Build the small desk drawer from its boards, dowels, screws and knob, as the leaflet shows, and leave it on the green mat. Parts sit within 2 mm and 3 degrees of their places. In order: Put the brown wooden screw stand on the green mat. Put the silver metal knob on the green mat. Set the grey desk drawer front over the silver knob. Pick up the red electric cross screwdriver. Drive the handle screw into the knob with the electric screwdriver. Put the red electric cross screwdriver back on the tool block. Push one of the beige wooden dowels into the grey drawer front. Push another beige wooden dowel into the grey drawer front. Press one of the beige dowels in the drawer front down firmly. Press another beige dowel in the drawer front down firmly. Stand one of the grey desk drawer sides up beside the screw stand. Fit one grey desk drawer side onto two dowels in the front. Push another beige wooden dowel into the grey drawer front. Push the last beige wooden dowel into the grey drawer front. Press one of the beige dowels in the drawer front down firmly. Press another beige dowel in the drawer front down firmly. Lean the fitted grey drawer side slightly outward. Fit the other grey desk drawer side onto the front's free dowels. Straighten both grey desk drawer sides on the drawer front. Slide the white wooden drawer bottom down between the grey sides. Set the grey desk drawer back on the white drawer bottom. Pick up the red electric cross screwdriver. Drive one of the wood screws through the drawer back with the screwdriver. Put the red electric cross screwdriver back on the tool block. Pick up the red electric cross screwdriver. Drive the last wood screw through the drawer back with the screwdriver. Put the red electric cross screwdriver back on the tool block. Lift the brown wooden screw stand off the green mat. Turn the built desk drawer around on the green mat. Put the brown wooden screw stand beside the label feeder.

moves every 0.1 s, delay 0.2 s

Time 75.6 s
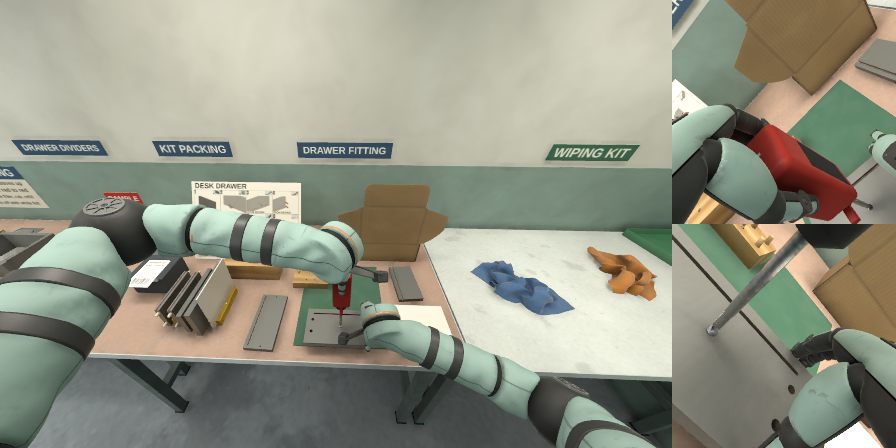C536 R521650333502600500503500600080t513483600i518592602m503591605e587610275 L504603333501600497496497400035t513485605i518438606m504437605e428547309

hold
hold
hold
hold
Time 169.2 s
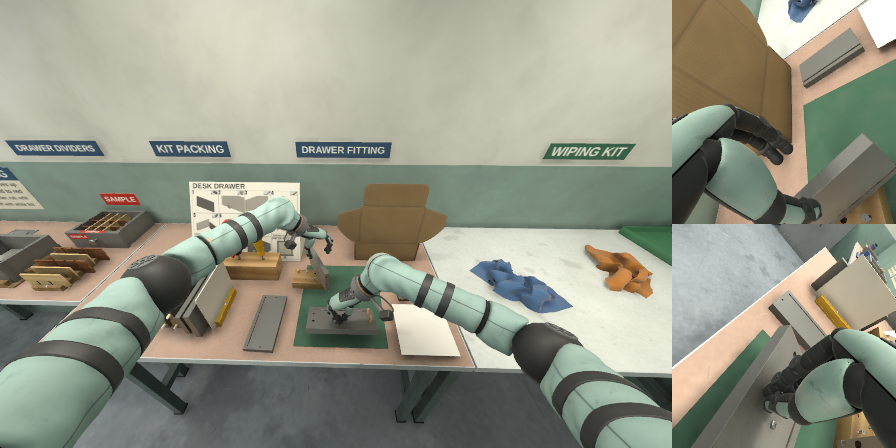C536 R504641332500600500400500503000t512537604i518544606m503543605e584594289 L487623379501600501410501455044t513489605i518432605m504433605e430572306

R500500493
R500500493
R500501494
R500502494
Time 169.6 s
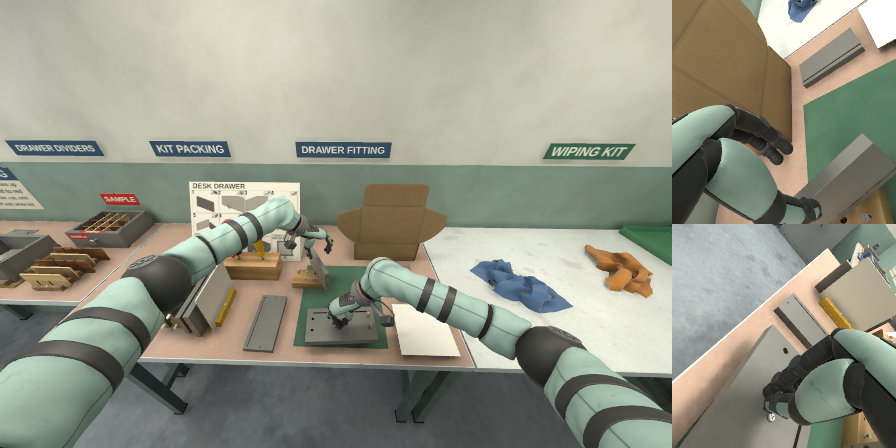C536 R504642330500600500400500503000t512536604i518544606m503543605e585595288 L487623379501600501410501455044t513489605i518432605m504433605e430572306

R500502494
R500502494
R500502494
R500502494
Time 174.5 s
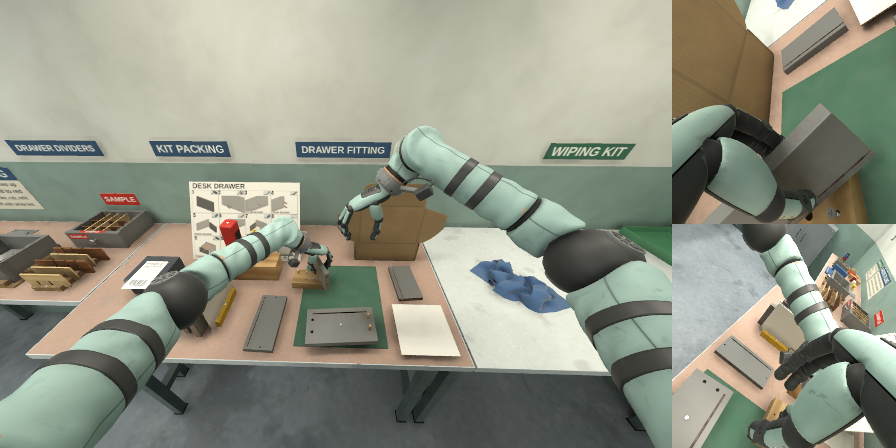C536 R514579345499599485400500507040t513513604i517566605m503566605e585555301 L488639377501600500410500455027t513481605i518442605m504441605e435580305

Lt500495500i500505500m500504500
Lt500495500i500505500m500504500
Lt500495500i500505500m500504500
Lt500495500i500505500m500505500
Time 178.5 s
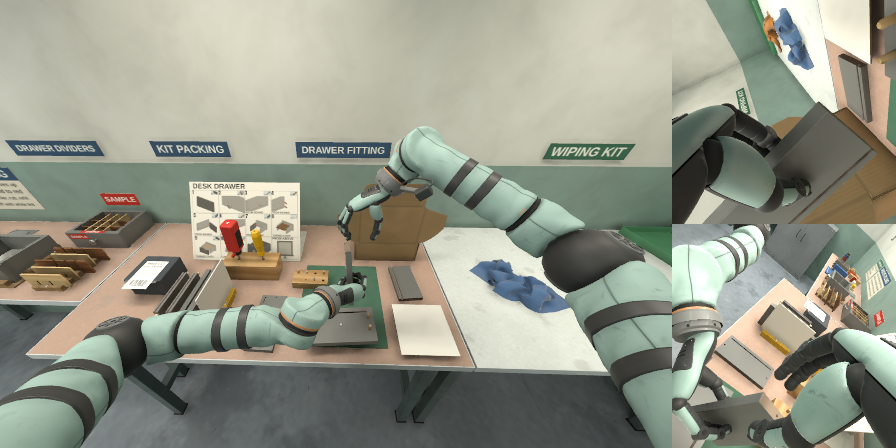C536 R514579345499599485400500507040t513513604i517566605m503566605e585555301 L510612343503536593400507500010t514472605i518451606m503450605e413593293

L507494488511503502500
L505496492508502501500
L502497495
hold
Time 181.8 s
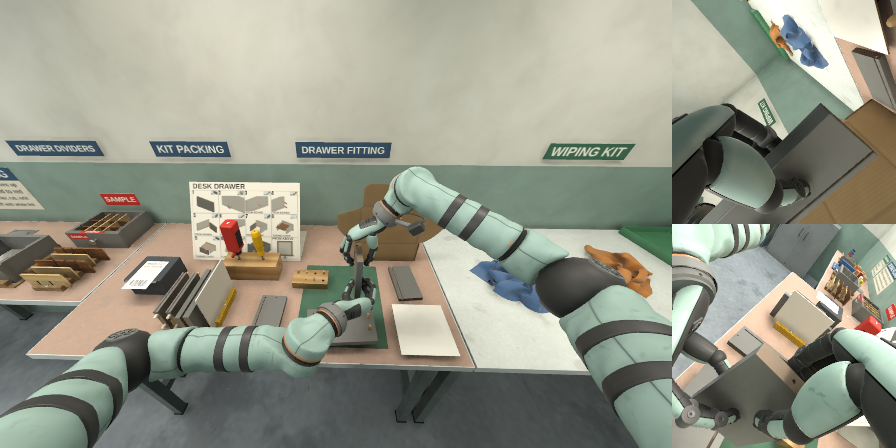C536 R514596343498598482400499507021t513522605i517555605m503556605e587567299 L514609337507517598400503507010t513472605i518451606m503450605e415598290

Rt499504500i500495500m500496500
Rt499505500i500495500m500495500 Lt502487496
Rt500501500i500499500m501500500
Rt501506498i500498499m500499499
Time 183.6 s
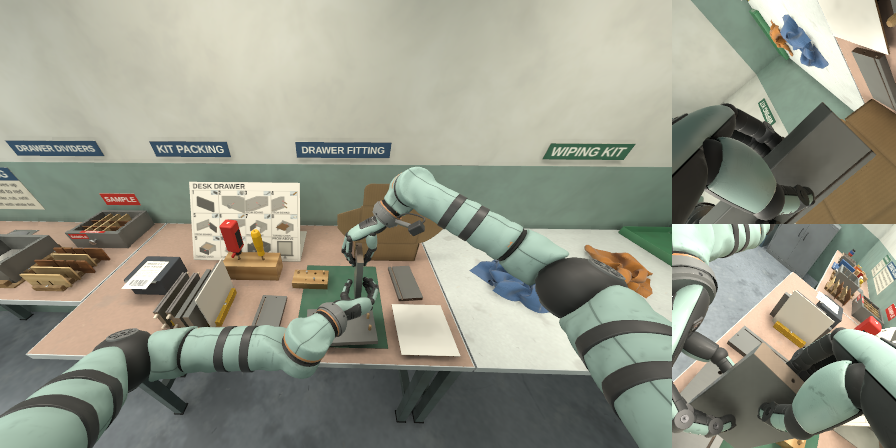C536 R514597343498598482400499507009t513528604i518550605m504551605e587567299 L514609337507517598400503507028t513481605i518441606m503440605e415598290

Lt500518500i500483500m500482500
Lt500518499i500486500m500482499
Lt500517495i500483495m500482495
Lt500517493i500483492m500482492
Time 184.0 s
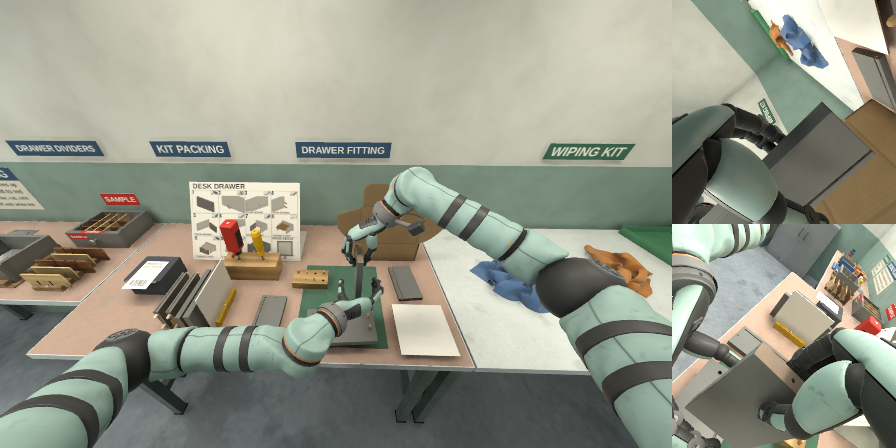C536 R514597343498598482400499507009t513528604i518550605m504551605e587567299 L514609337507517598400503507071t512502605i518419606m503418605e415598290

Lt501517490i500483489m500484490
Lt499512493i500487491m500491494
Lt499506495m500496497
Lt500502498
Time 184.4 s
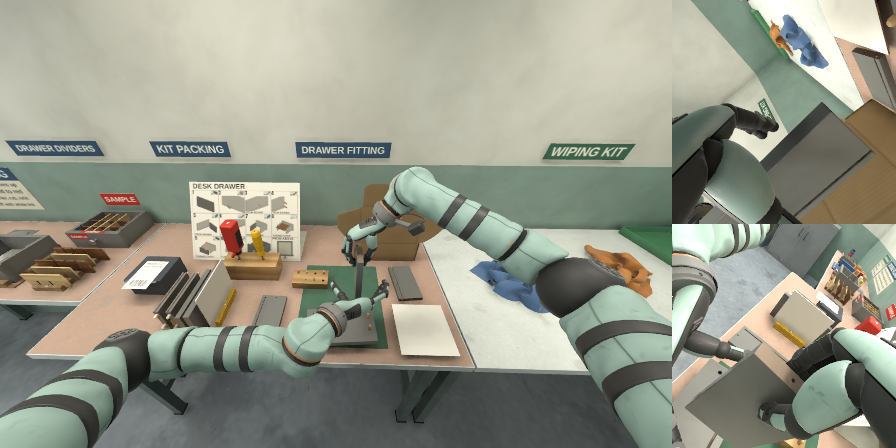C536 R514597343498598482400499507009t513528604i518550605m504551605e587567299 L514609337507517598400503507081t513523597i518399598m503396597e415598290

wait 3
L499498498
L499497489
L498496478
L495502473497496497500e499515488
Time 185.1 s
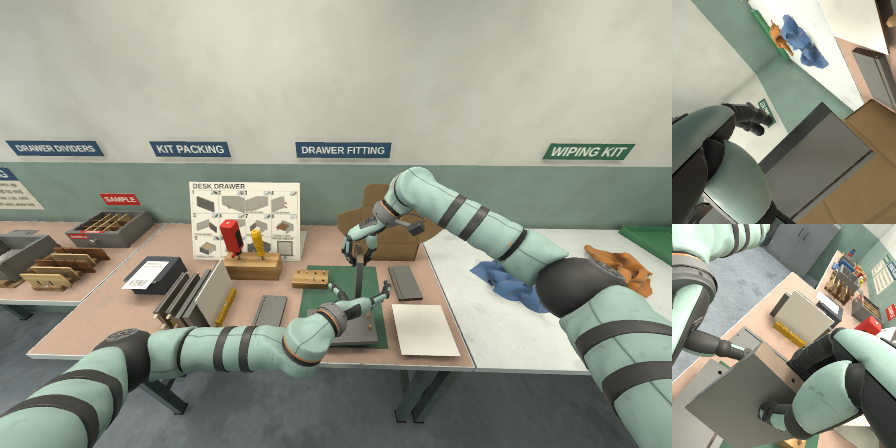C536 R514597343498598482400499507009t513528604i518550605m504551605e586567299 L514609337507517598400503507081t513527594i518395594m503394595e414598290

L493509475494492493500
L492514483492490492500
R500498498 L492517491491489491500
R504498495502499499500 L492518494490488491500
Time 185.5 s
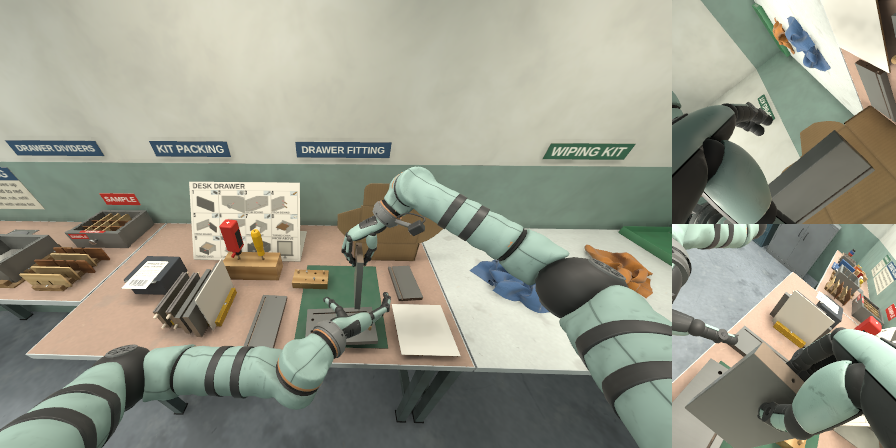C536 R514596343498598482400499507009t513528604i518550605m504551605e587567299 L511611327502522598400508501081t513527594i518395594m503394595e414605284

R509499490505499499500 L492518496490488491500
R515499485508498499500 L492518496491489491500
R518498482510497498500 L492518496491489492500
R516498483509498498500t502510497i499492497 L493518496491489492500e508513481
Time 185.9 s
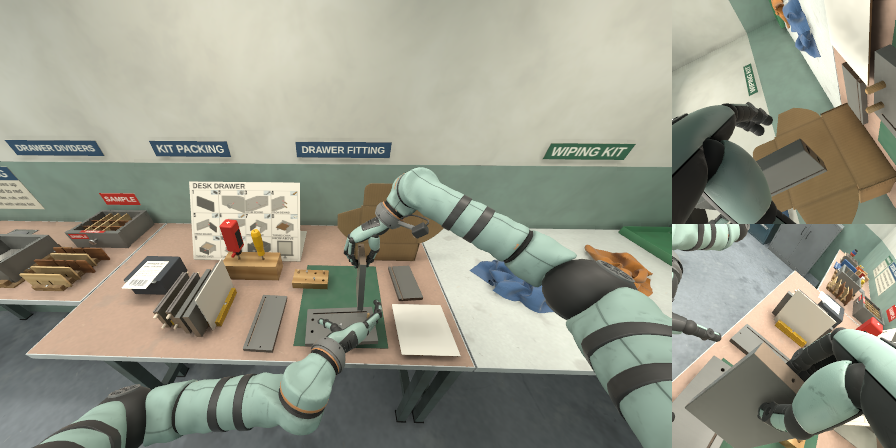C536 R516597341499599486400500506009t513528604i518550605m504551605e590567297 L507620324490537592404520481081t513527594i518395594m503394595e417616273

R512499488506499498500 L492518497491488491500e507512482
R506499493503499499500 L491518498490488491500
L490518498490489491500
Rt498512496m500499500 L490516499491489491500m499504502
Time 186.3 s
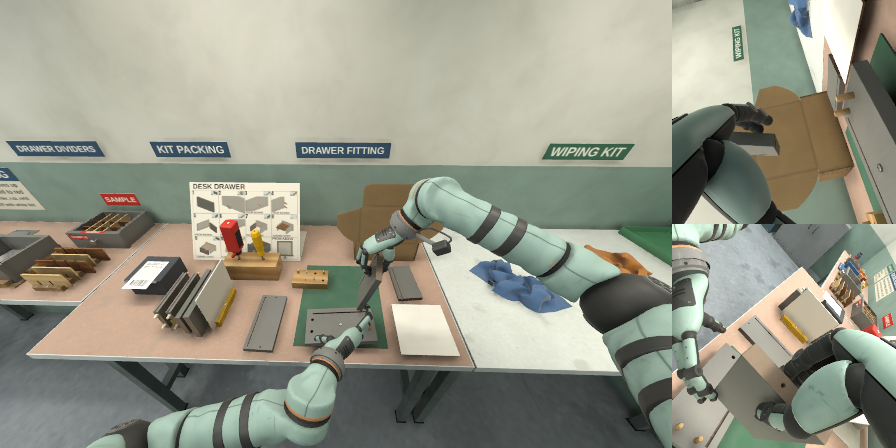C536 R522597336501600499400501503010t515527604i517550605m504549604e599568293 L504629323481551584412528462081t513527594i518395594m504392594e420622264

L490514500491488491500m498505502
R500498499 L491511501490488491500m498504502
Rt500510497m500496498 L493508501490489491500m500501500
L493505503491489491500m500499500
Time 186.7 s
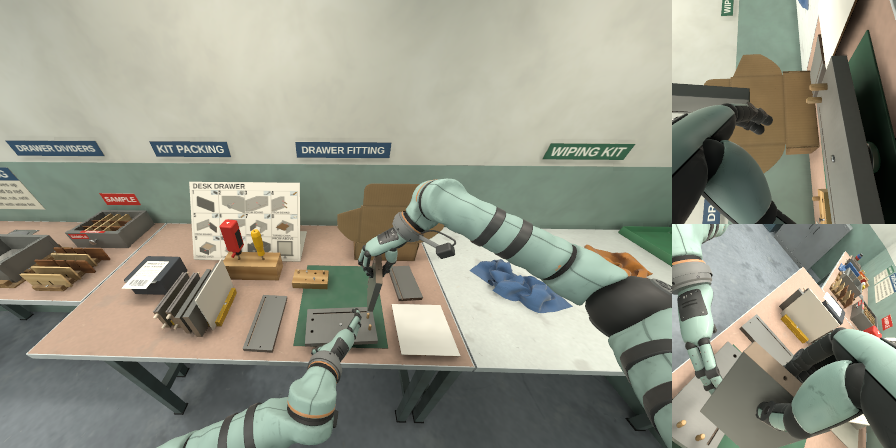C536 R523597335501600500400501503009t514528604i517550605m503550605e600568292 L499637323475566571424532443081t513527593i518395594m504395595e423627256

L493504504491488491500
L493503505491488491500
L493502505491489491500e513502496
L492501505491489491500e510500502
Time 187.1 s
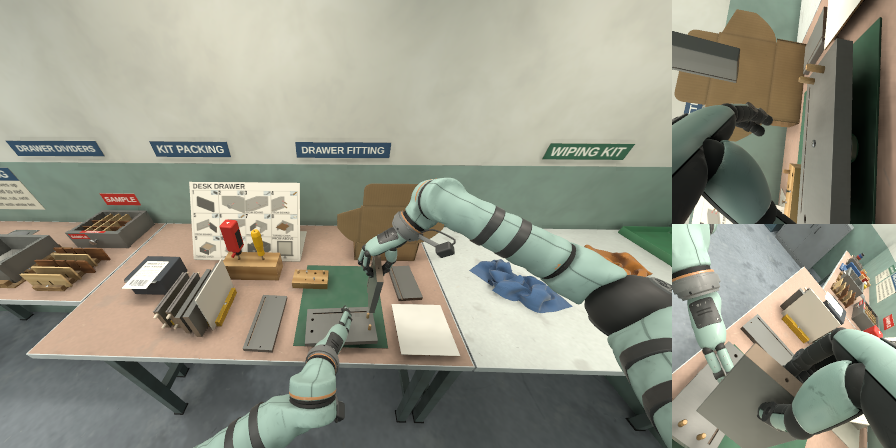C536 R523597335502600500400502502009t514528604i517550605m503550605e600568292 L496641324474579555441532426081t513527594i518395594m503395595e429630250

L492500506490489491500e508499506
L492499507490489491500e507498509
L492498508491489492500e507498511
L493498507491489492500e506498511
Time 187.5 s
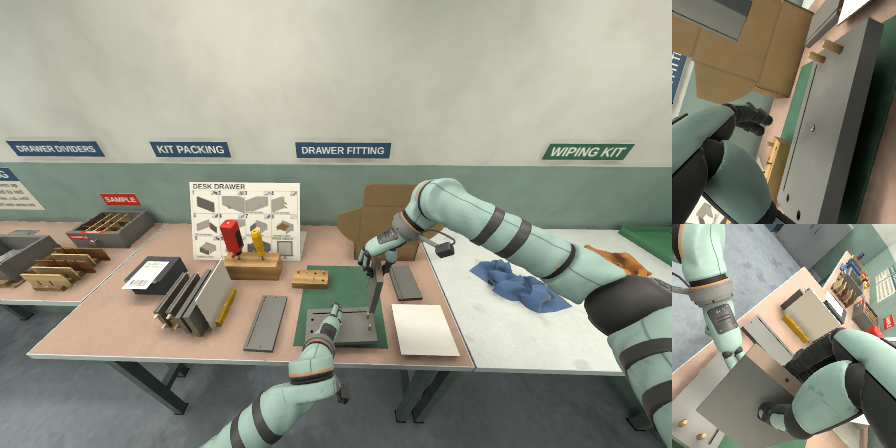C536 R523597335502600500400502502009t514528604i517550605m503550605e600568292 L493643326478590538459527413081t513527594i518395594m503395595e434631250

L493498507491489491500e506497511
L492498508491488491500e505496511
L492498507491488491500e505496511
L492498507491489491500e504496511
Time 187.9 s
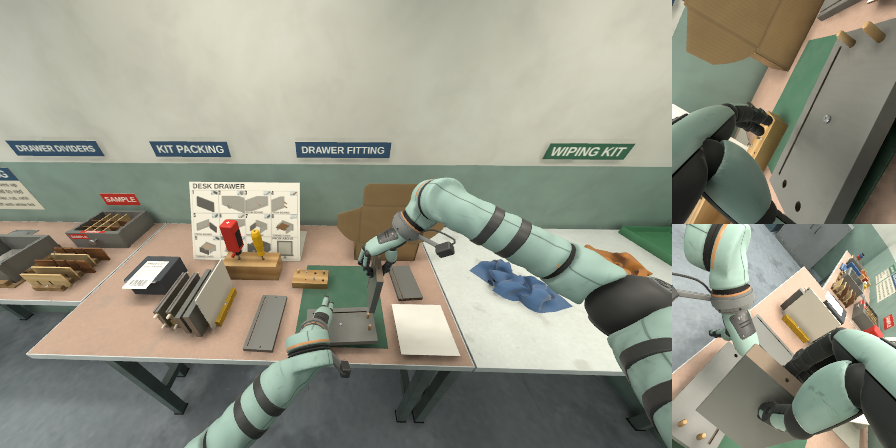C536 R523597335502600499400502502009t514528604i517550605m503550605e600568292 L490643329485597521477518404081t513527594i518395594m503394595e436630254

L492498507491490491500e503496512
L494498506492491493500e503496510
L495499504494493495500e502497508
hold
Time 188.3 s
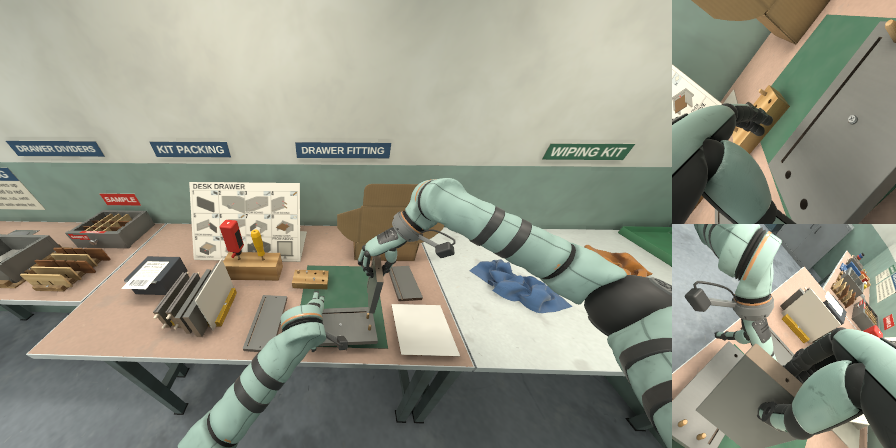C536 R523597335502600500400502502009t514528604i517550605m503550605e600568292 L487643333497600505496505400081t513527594i518395594m503394595e438628258

hold
L499498499
hold
hold
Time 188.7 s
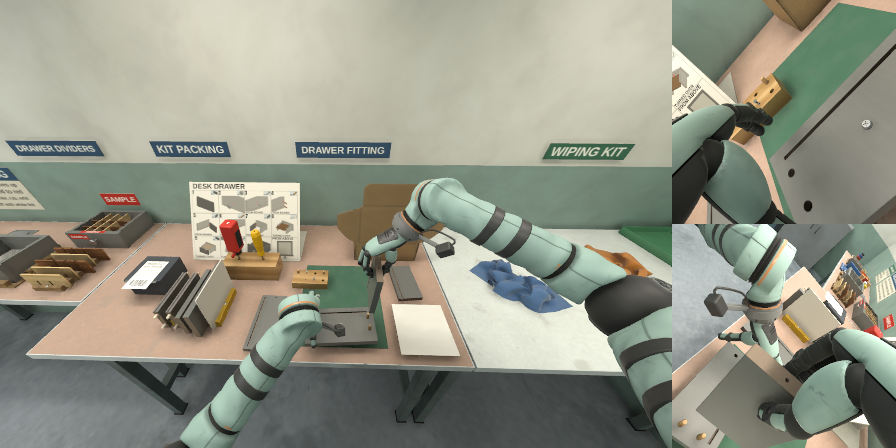C536 R523597335502600500400502502009t514528604i517550605m503550605e600568292 L486643334501600500502500400081t513527594i518395594m503394595e438627260

hold
L499507500500499500500e491498504
L499515499e484496507
L499516499e484496506
L499512499e488496505
L499506499
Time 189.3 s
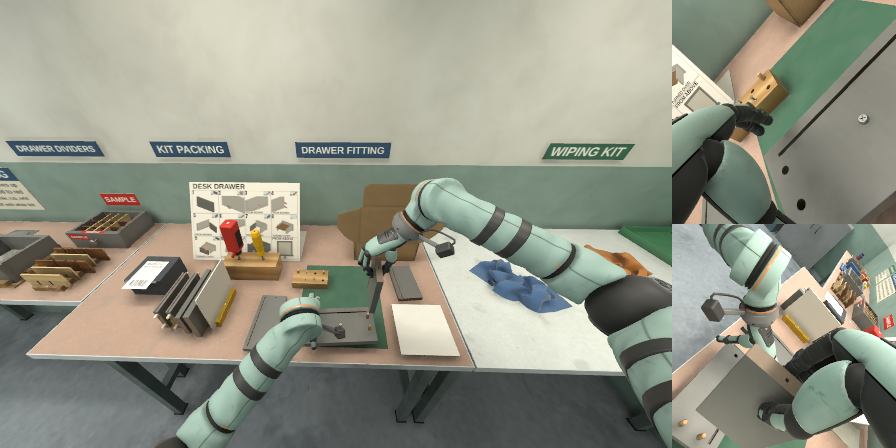C536 R523597335502600500400502502009t514528604i517550605m503550605e600568292 L486647334501600500503500400081t513527594i518395594m503394595e435627261

Rt499510497
hold
hold
L501499498t500495503i500506504m500505503
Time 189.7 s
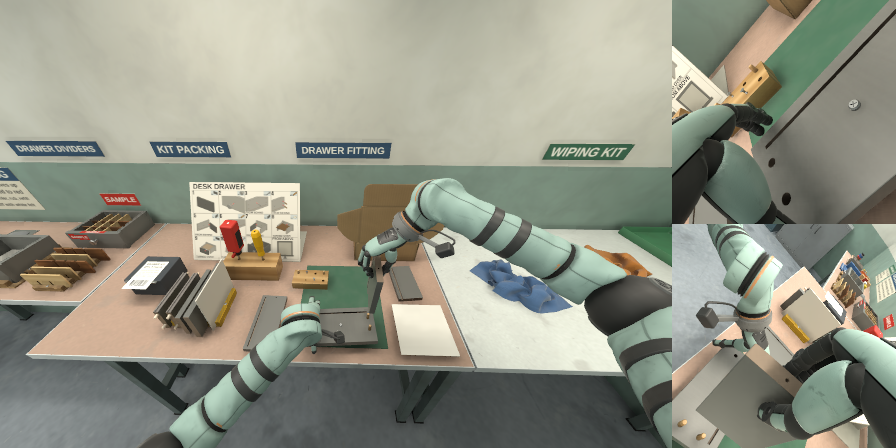C536 R523597335502600499400502502009t513528604i517550605m503550605e600568292 L486651334501600500503500400081t513527594i518395594m503394595e432626262

L501498498m500505503
Lt500496503i500506504m500505504
Li500505503m500504503
Lt500499501i500505503m500505503
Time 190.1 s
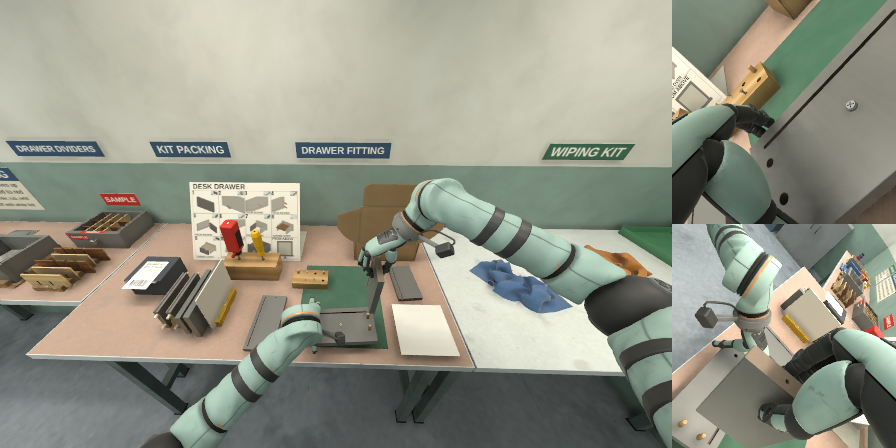C536 R523597335502600499400502502010t513528604i517550605m503550605e600568292 L486651334501600500503500400081t513523595i518399597m503398597e432626262

Lt500498501i500504503m500505503
Lt500497502i500504503m500505503
L500499499t500496502i500499499m500504503
Lt500496502m500505502
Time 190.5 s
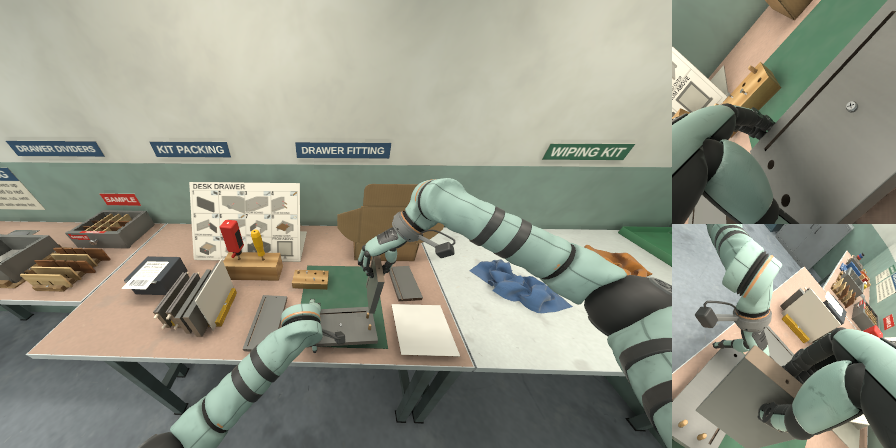C536 R523597335502600499400502502010t513528604i517550605m503550605e600568292 L486651334501600500503500400081t513521598i518404600m503404601e432626262

Lt500502499m500505502
Lt500497501i500505502m500502500
Lt500487504i500511504m500505500
Lt500478506i499516505m500507501
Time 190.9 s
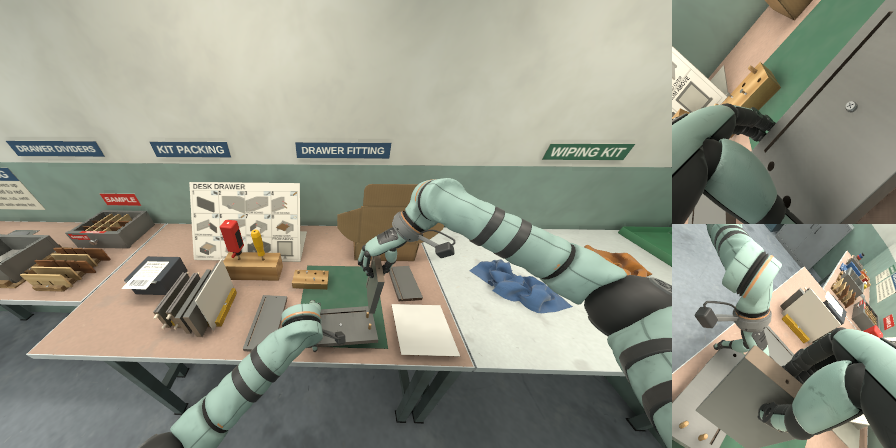C536 R523597335502600500400502502010t513528604i517550605m503550605e600568292 L486651334501600500503500400081t513519599i518403599m503407604e432626262

Lt501478505i499515504m500509501
Lt501478505i499515505m501510502
Lt501479505
hold
R500500500
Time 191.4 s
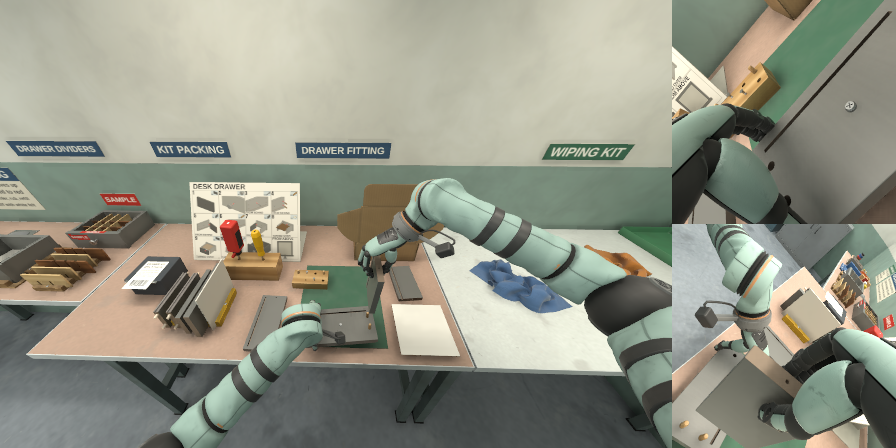C536 R523597335502600500400502502010t513528604i517550605m503550605e600568292 L486651334501600500503500400081t513515600i518406601m503407604e432626262

R499507501498499498500
R497517503495497497500t501511497
R496527506492496496500
R496534506492496496500
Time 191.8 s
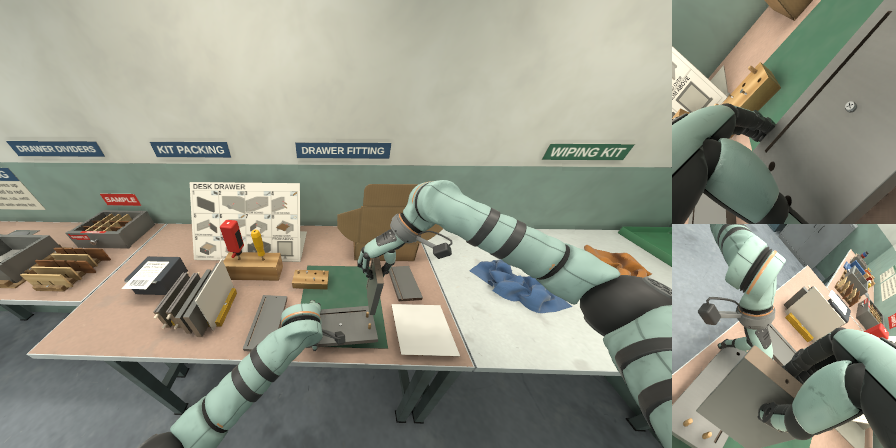C536 R523600336504600497400504501010t513528604i517550605m503550605e599569293 L486651334501600500503500400081t512515601i518406601m503408604e432626263

R497527503495497498500
R499516500
R500507499 L500499499500500500500
hold
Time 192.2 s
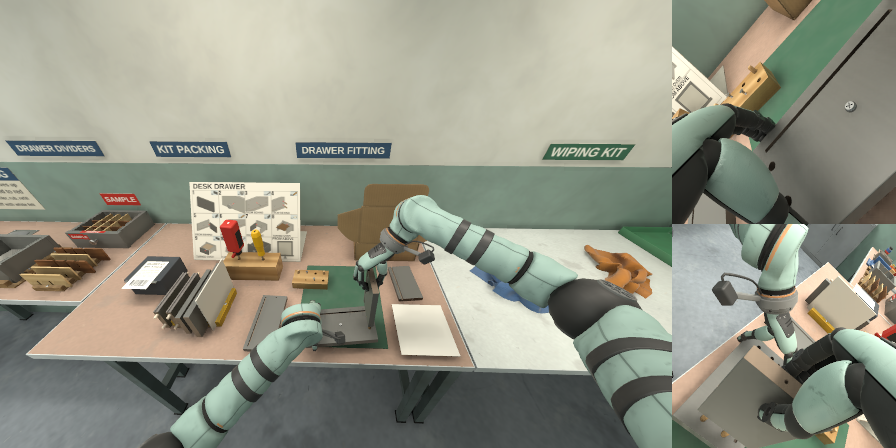C536 R522612337508599487400507495010t513528604i517550605m503550605e592574295 L487651333501600500503499400081t512515601i518406601m504407604e432626262

hold
Lt501481504m500511502
R500498499500500499500
R499498499500500498500
R497497499499500497500
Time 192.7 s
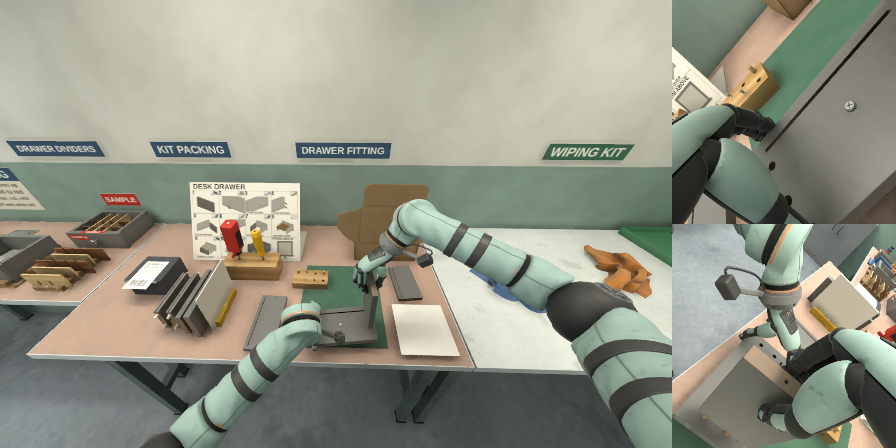C536 R522614338508599488400507495010t513528604i517550605m503550605e592575295 L486651334501600499503499400081t512515601i518406601m504407604e432626263

hold
hold
hold
R499498499
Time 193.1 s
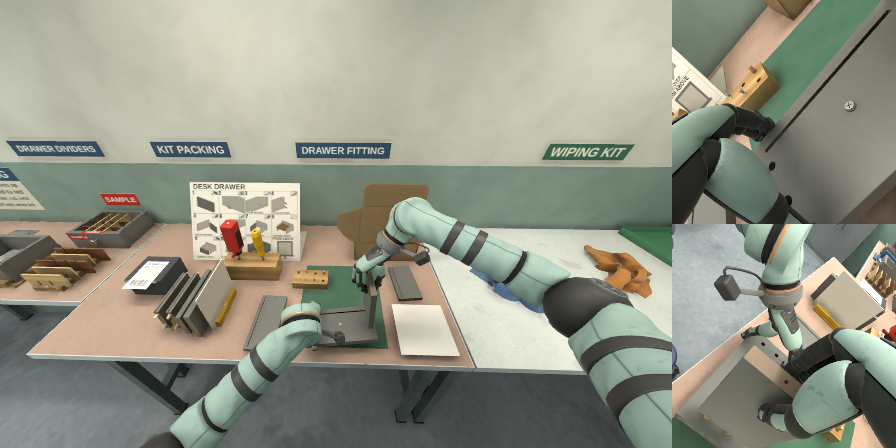C536 R521614338511598487401511495010t513528604i517550605m503550605e591574296 L486651334501600499503499400081t512515601i518406601m503407604e432626262

hold
hold
R499498499
hold
hold
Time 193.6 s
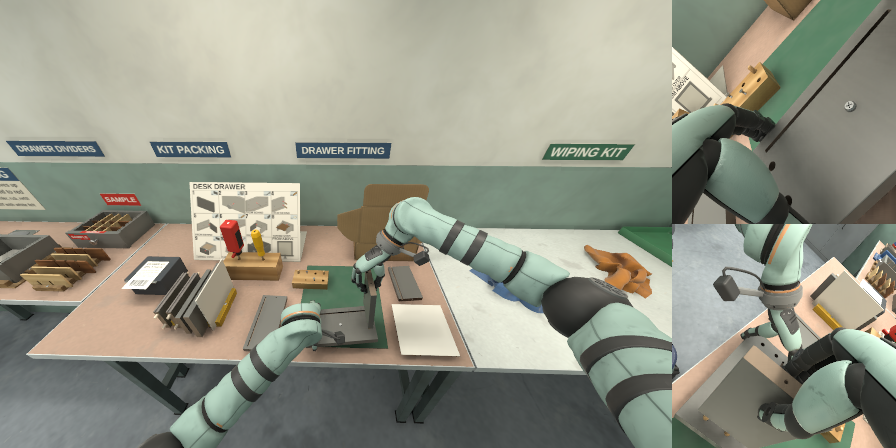C536 R521614338511598487401511495010t513528604i517550605m503550605e590574296 L486651334501600499503499400081t512515601i518406601m503407604e432626262

R500500498
R501501498 Li500517504m500512501
R501501499
R500501499
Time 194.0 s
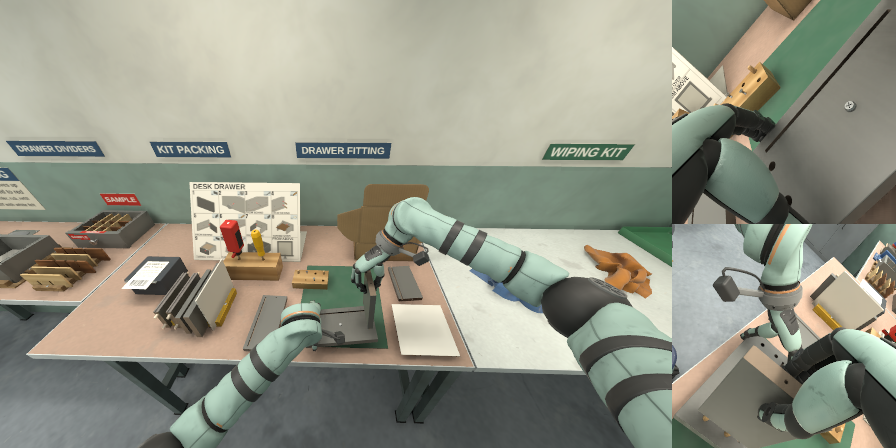C536 R521614337511598487401511495010t513528604i517550605m503550605e590574296 L486651334501600499503499400081t512515601i518406601m503407604e432626262

R500501499
R500501499
R500502499
R500502499
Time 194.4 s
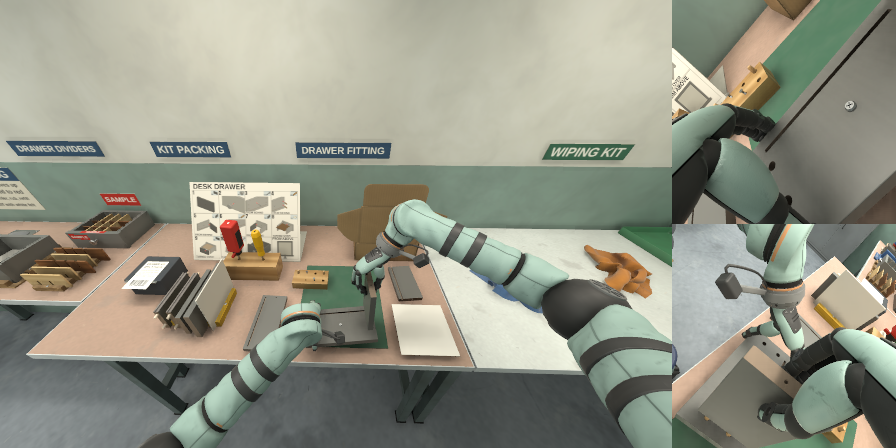C536 R521615337511598487401511495010t513528604i517550605m503550605e590574296 L486651334501600499503499400081t513515601i518406601m503407604e432626262

R500501499
hold
hold
R499501499t503522491i499486494m501493497
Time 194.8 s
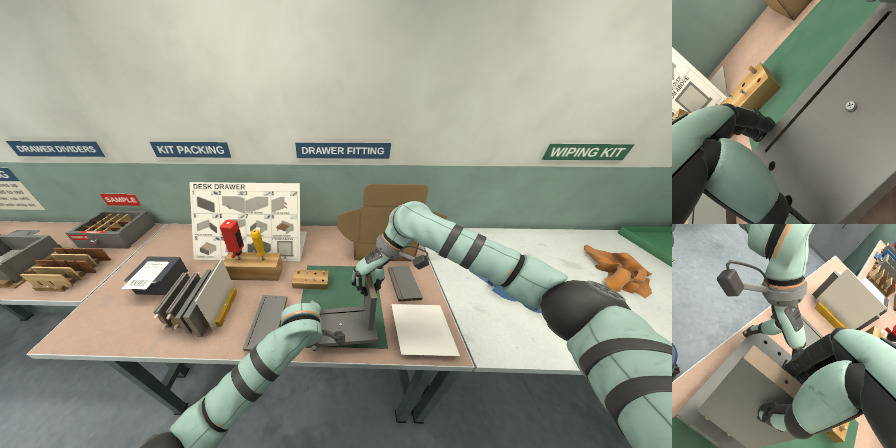C536 R521616337511598487401511495009t513527604i517549605m503550604e590575296 L486650334501600499503499400081t513515601i518407601m503407604e432626263

R499502499t505535481i499477488m501488495 Lt501482504
Rt507541474i499473484m501486493
hold
Rt506541473i499473484
hold
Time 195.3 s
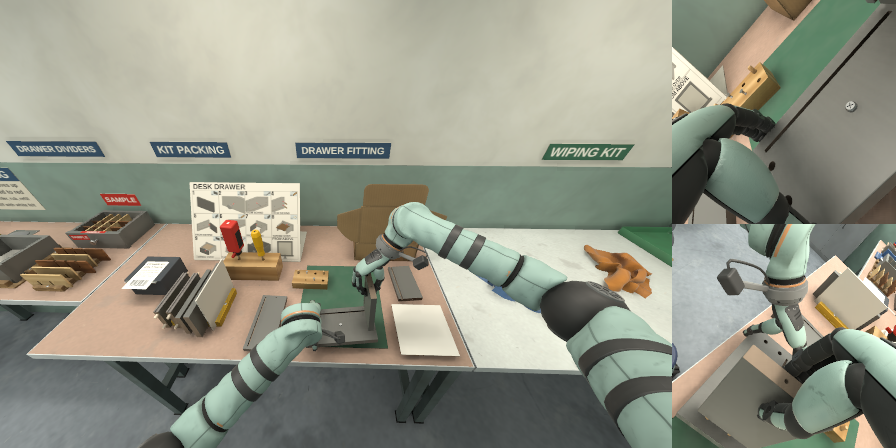C536 R521616338511599487401511495007t514528604i518548604m506549604e590575296 L486650334501600499503499400081t513516601i518407601m503407604e432626263

R499501499
R499504499
R499506499
R499508499
R499510499 L500502499
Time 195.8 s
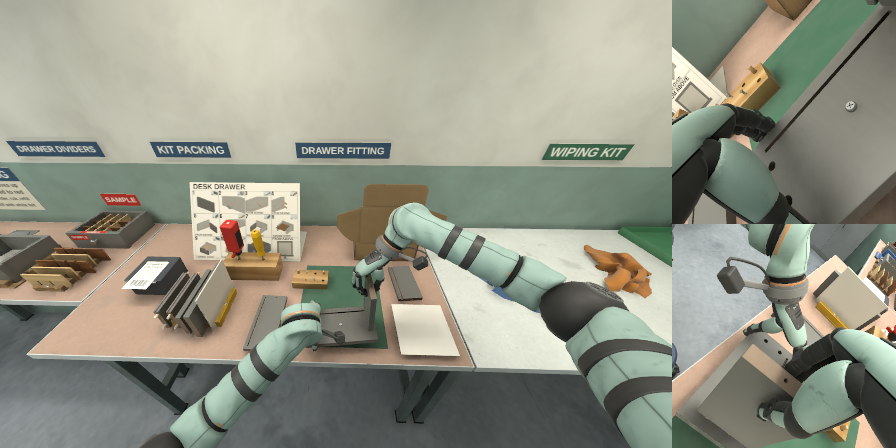C536 R521617338511599487401511495007t514528604i518548604m507549604e590576296 L486651334501600499503499400081t513516601i518407601m503408604e432626263

R498511499 L500503500
R498512499 L499504500
R498513499
R498514499 L500505500
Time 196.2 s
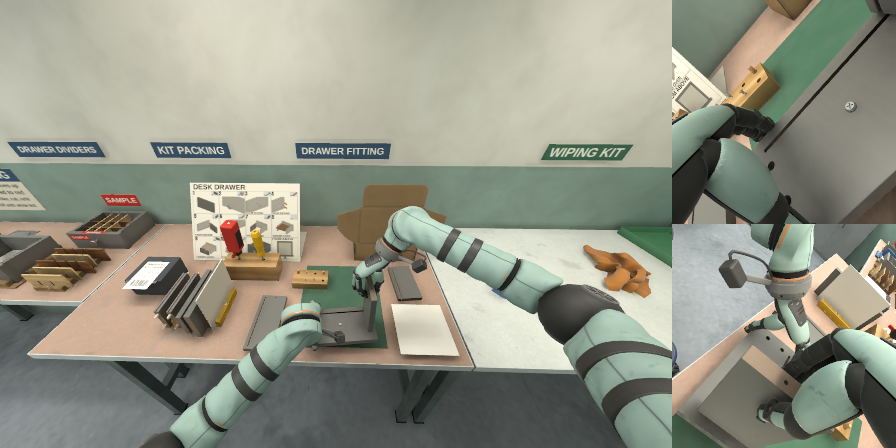C536 R521619338511599487401510495007t514527604i517546604m507547603e589577296 L486651334501600499503499400081t513516601i518406601m503407604e432626263

R499515499t506543472i499476486 L500506500
R499515499 L499506500t500483504m500513502
hold
hold
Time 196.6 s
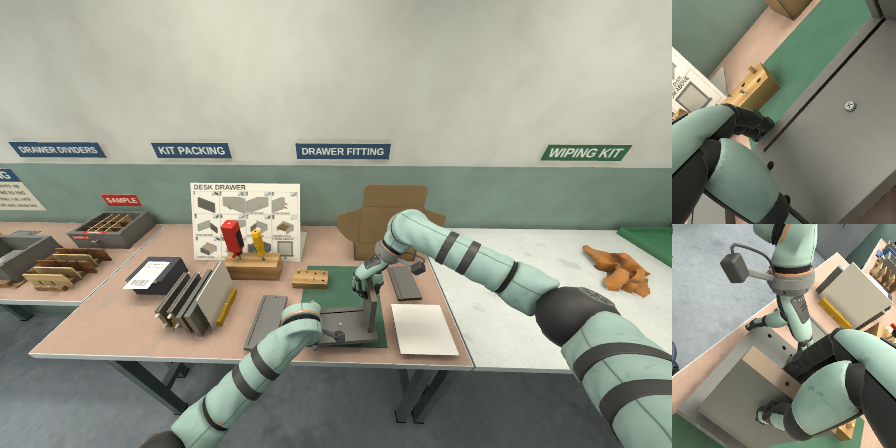C536 R521621339511599487401510495007t513526604i517545603m506546602e589578297 L486651335501600500503500400081t513515601i518406601m503407604e432626264

R499513499
R500514499
R500515499
R500515499
hold
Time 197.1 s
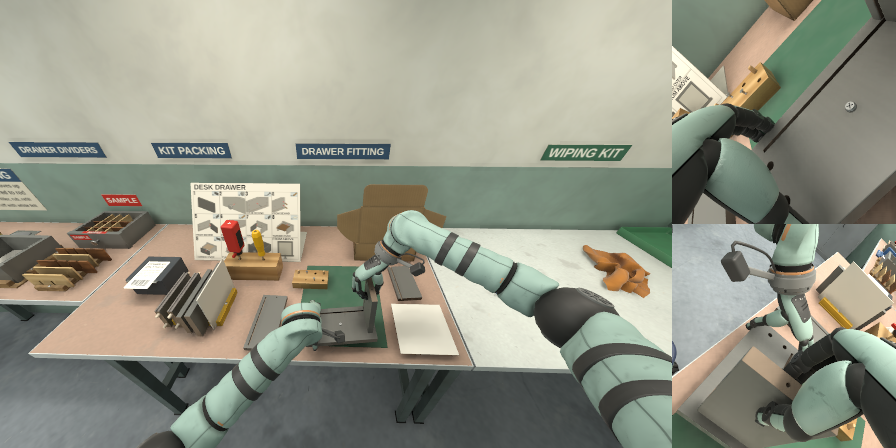C536 R521622339511599487401510496007t513525605i517544603m506545602e589579297 L486651335501600500503500400081t513516601i518407601m502408604e432626264

R500514500
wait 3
R500515499
hold
R500515500 Lt499483504m502512502
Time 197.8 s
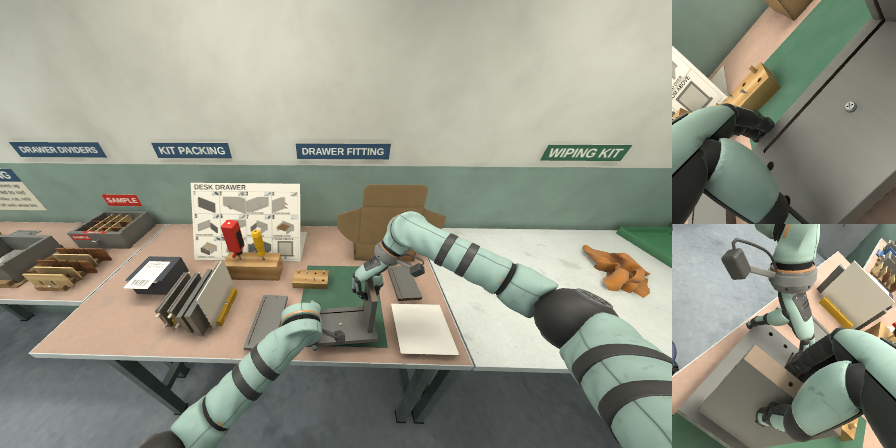C536 R521622339511599487401510496007t513525605i517544603m506545602e589579297 L486651335501600500503500400081t513516601i517407601m502408604e432626264

L500507500
hold
Lt501478504m501509501
hold
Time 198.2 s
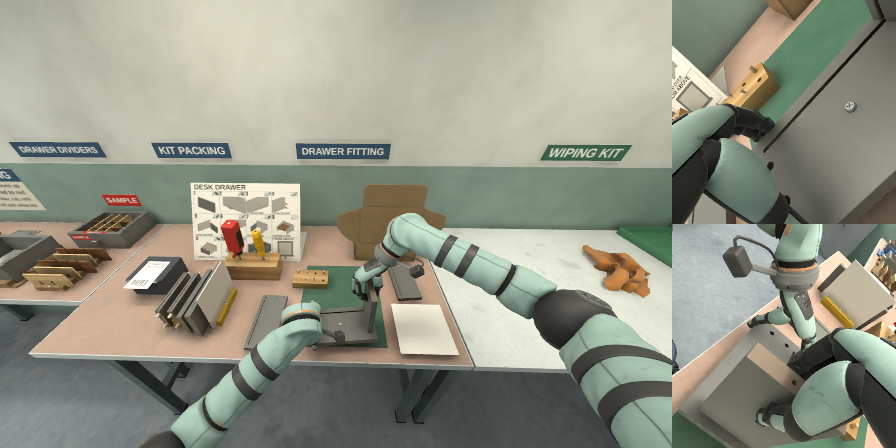C536 R521623339511599487401510496007t513525605i517544603m506545602e589580297 L486651335501600500503500400081t512516601i517407601m503408604e432626265

hold
L500506501
R500514500
R500515500
R500516500
hold
Li500518505m501512502
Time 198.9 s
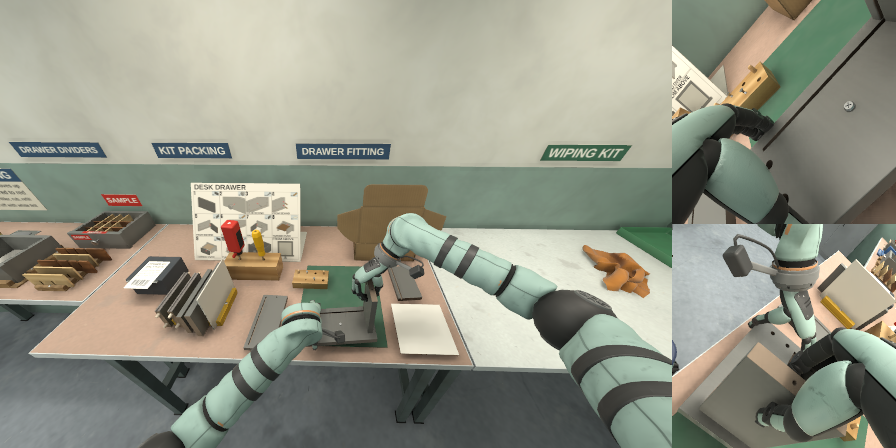C536 R521624339511599487401510496007t513524605i517544603m506545602e589580297 L486651335501600500503499400081t512514601i518405601m503406603e432626265

hold
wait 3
R501515501
R501516501
R500516500
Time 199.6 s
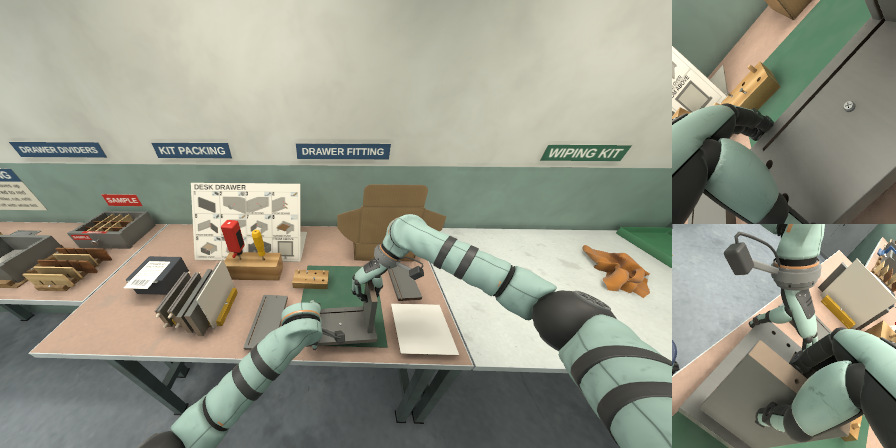C536 R521624339511599487401510496007t513524605i517544603m506545602e589580297 L486651335501600499503499400081t512514601i518405600m503406603e432626265

hold
hold
Lt501482503
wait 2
R500515501
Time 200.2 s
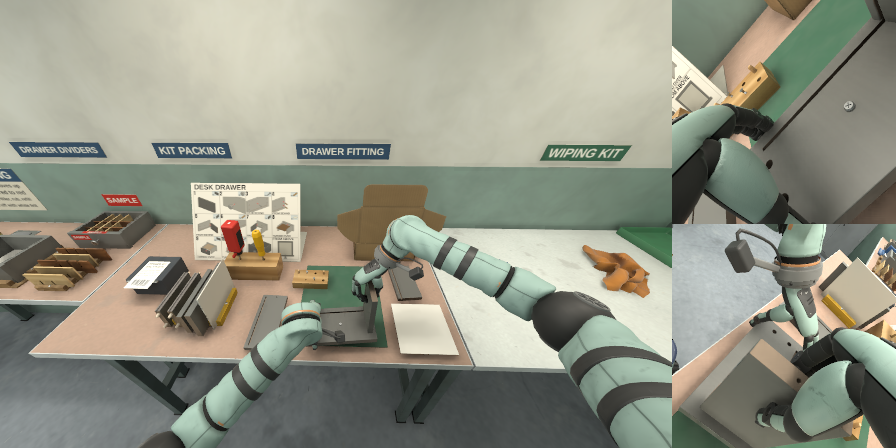C536 R521625339511599487401511496007t513524605i517543603m506545602e589580296 L486651335501600499503499400081t512514601i518405600m503406603e432626265

hold
R500516500
L500508502
hold
Lt501480503i500517505m501511502
hold
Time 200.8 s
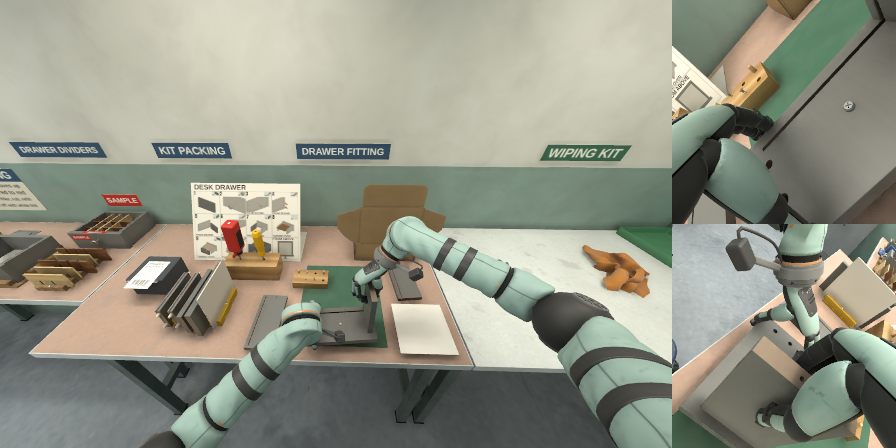C536 R521625339511599488401510496007t513524605i517543603m506545602e588581296 L486651335501600499503499400081t512514601i518405600m503406603e432626265

hold
R501510501t505541478i499483491m498493498 L500504501t501483503i500516505m501510502
R500506501t504535484i499487494m498496499 L500502501t501485503i500515505
R500502500t503530487i499490495m498497499 L500501502t501487503i500514505m500509502
R500498499t502527489i498491496m499498499 L500500501t501488503i500513505
R500498499t501524491i498492497m499498499
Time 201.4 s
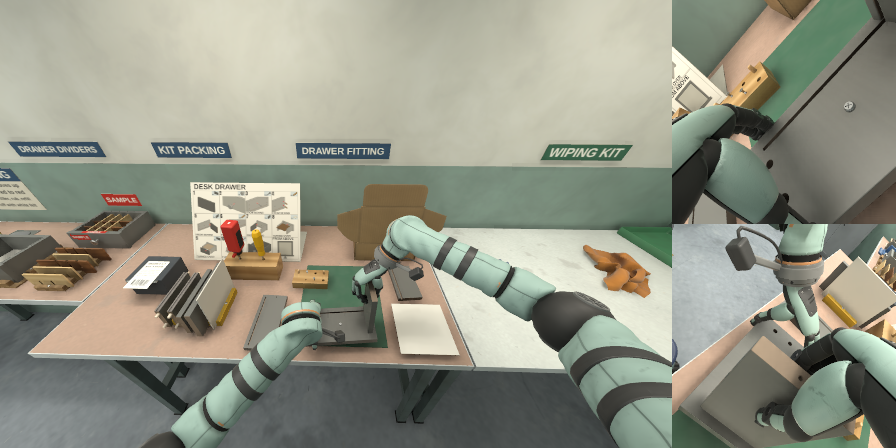C536 R521625338511599487401511496008t514524605i519544603m505545603e589580296 L486650334501600499503499400081t512513601i518404600m503405603e433626264

Rt502521493i501492497 Lt501488503i499511504m501507501
Rt502520494i501492497m500497499 Lm501506501
Rt502519494 Li500510503m501505501
Rt501518494i499493497 Lt500491503i500507503m500504501
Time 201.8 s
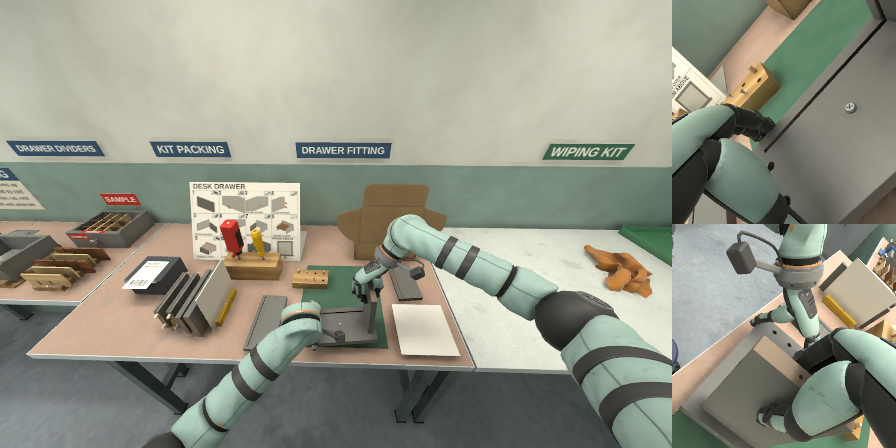C536 R521624337511598487401511495009t513525605i518546604m503547603e589580294 L486650334501600499503499400081t512515601i517405601m503407604e433626262

Lt500497501i500502501m500501500
Rt501517494 Lt500501500i500499500m500500499
Rt501517495 Lt500501499i500499499m500499499
Lt500502499i500499499m500498499
Lt500502499i500499499m500498499
Rt501517495i500493498 Lt501505497i500495496m500494496
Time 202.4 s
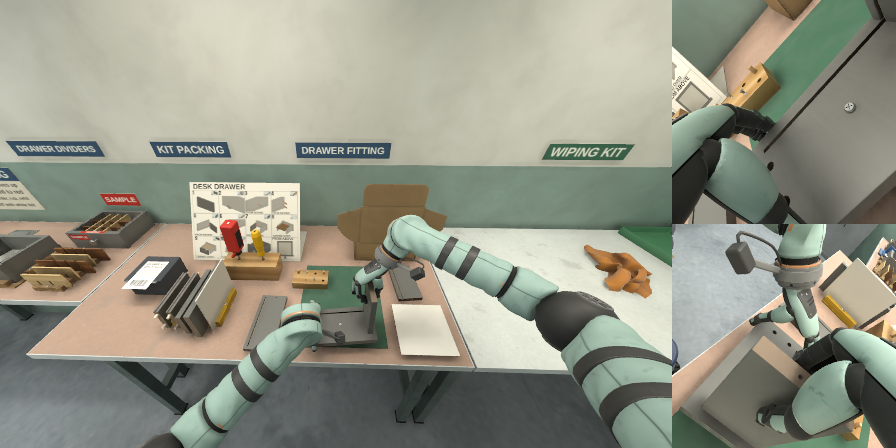C536 R521624337511599487401510495009t513525605i517546604m504547604e589580294 L486650334501600499503499400081t512518600i517403600m503405603e432626262

Lt500510493i500492494m500490493
Lt498507495m501491494
Lt500504496
hold
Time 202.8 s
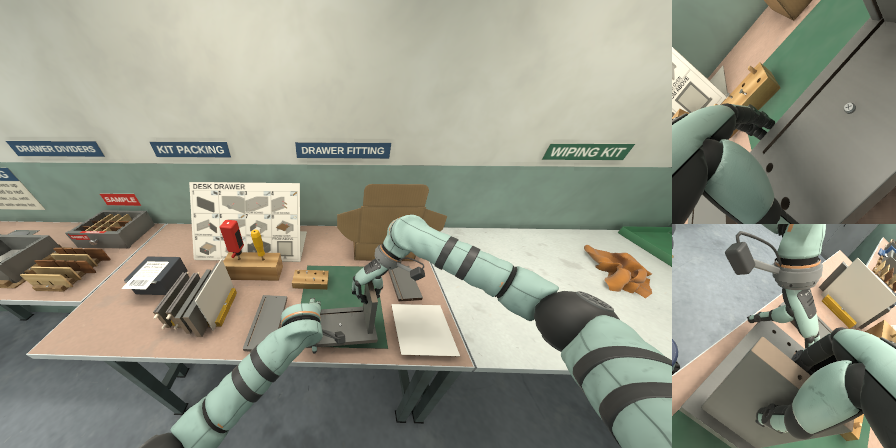C536 R521624337511598487401510495009t512525605i517546604m504548604e589580294 L486651334501600499503499400081t512525596i517397595m503397598e432626262

Lt502500500m500500499
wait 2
L499497499
L499487499e501499505
L500478499e501496509
